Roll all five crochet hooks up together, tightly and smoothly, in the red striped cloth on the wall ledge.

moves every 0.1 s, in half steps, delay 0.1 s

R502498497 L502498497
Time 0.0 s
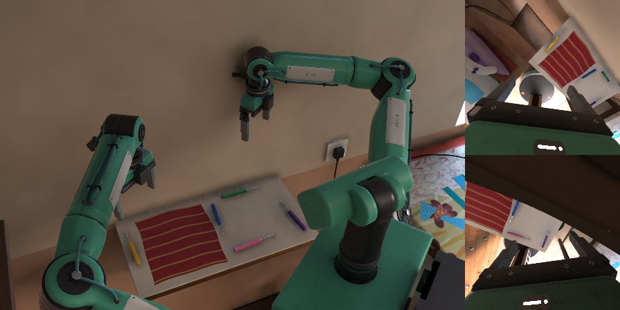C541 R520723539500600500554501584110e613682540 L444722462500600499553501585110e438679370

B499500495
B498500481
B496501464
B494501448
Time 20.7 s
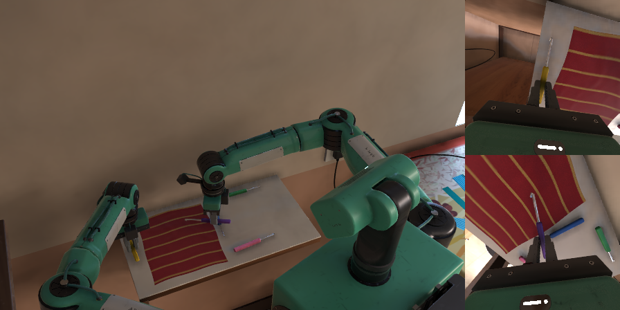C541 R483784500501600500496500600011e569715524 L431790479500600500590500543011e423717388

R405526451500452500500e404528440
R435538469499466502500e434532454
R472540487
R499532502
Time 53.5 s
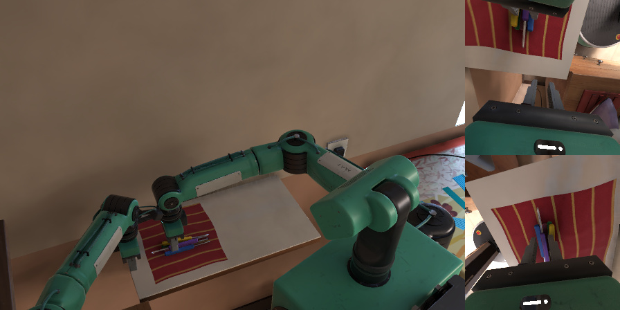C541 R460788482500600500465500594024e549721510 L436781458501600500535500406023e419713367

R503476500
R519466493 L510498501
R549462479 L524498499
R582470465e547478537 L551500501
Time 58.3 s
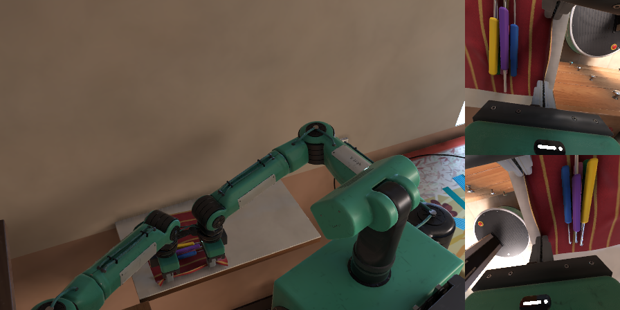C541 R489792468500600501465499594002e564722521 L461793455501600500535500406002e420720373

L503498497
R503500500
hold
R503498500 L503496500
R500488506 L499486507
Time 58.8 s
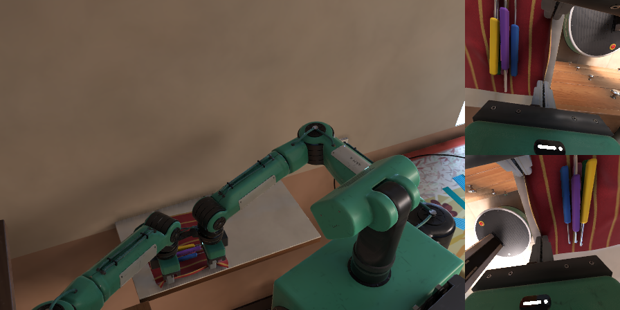C541 R489792468500600501465499594002e564722521 L461793454501600500535500406002e420720373

R497478513 L497474516
R494470526 L493464530
R490466536 L488460542
R485472545 L483468551e509482539
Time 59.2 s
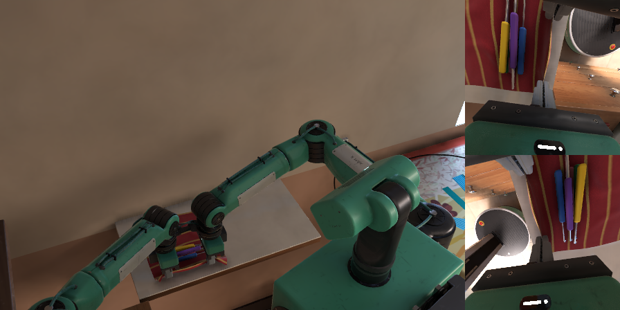C541 R488788471500600501465499594002e566719522 L459788459501600500535500406002e420717377

R484484550e509488505 L482482555
R484498550 L482498555
R483506548 L483510554
R489514538 L486520541
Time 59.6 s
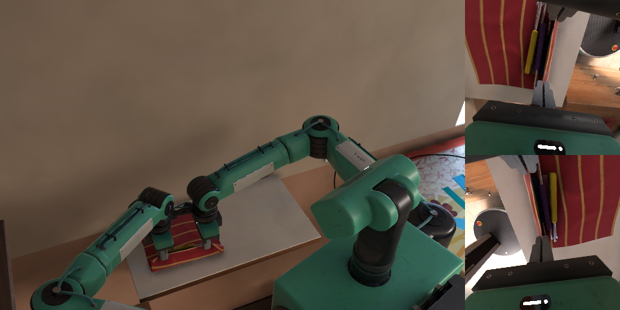C541 R484785482500600500465500594002e567718523 L455786470501600500535499406002e423716386

R494512526 L491518529
R498506512 L497508513
hold
L501498498
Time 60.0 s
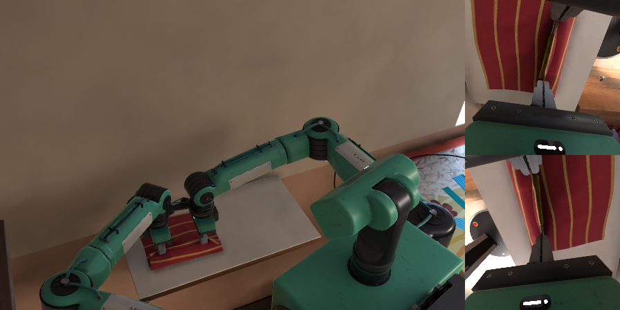C541 R482788487500600501465499594002e567719523 L453789476501600500535500406002e424717389

hold
R503498500500500500522 L503500500500500500522
L503498500
hold
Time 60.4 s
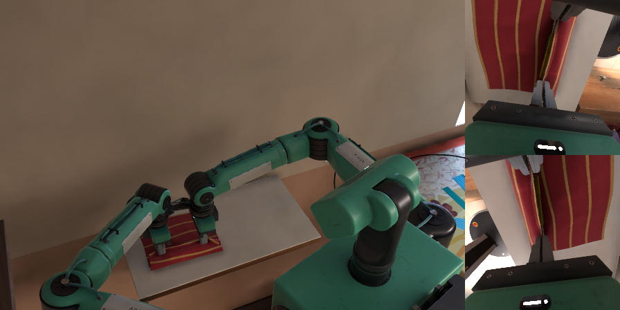C541 R482787486500600501465499594022e567719523 L453789476501600500535500406023e424717389

hold
R502496501 L503496500
R500484503 L500484503
R497472513 L498472512
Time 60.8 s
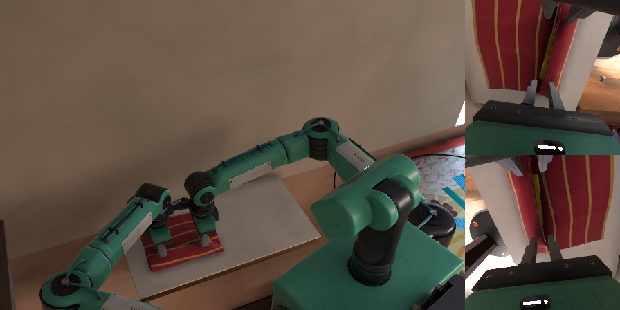C541 R482787487500600501465499594024e567719523 L453788476501600500535500406024e424717389

R486474541 L486474541
R475486573 L476484572
R468496593e493500496 L469494592
R467504598e485500493 L467502595
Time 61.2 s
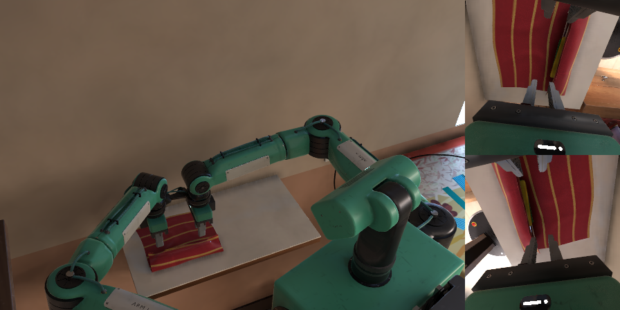C541 R478783497500600500465500594024e567718523 L449784486501600500535499406024e428717399

R465506594 L468508593
R469512584 L471514583
R482522553 L482522553e536512554
R493528520 L493526520e519514530
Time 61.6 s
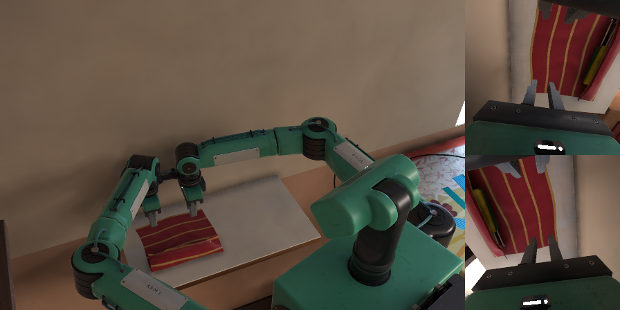C541 R471785516500600500465500594024e564720521 L442787505501600499535499406024e436719414

R500518500 L499518502
hold
hold
hold
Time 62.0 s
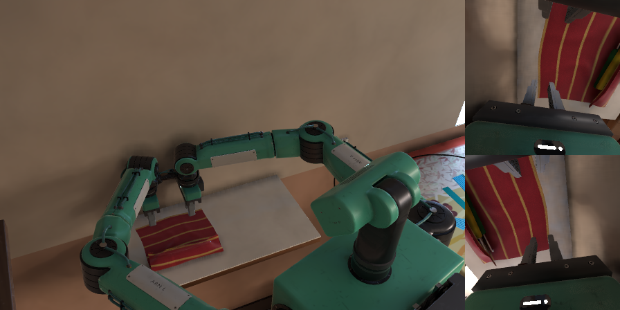C541 R471789518500600501465499594024e564721521 L442790506501600500535500406024e436721414

R501500498 L501500498
R502510501 L501508498
R499520504498500499500 L501520498
R499526507 L503526500499498502500
R498524506 L503526500
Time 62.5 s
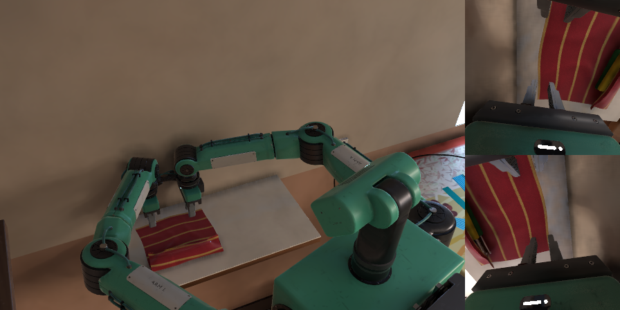C541 R470792518500600500465500594024e563723520 L441793506501600500535500406024e437723414

R502518504 L503516500
R502508501 L501508498
R502508501500500500500
R502506501 L501506498
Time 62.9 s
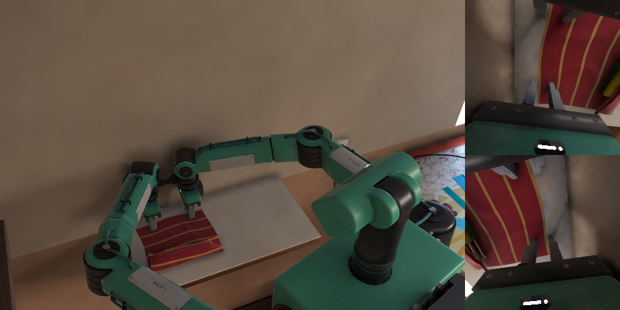C541 R470794519500600500465500594024e562724519 L442796506500600500535500406023e438724415

hold
hold
R503506500500500500476 L501504498500500500490
L501504498500500500490
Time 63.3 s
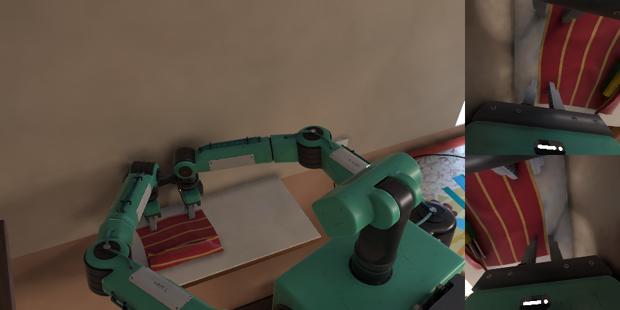C541 R470794519500600499465501594018e562724519 L442796506500600499535499406023e438724415

L501504498500500500490
hold
hold
hold
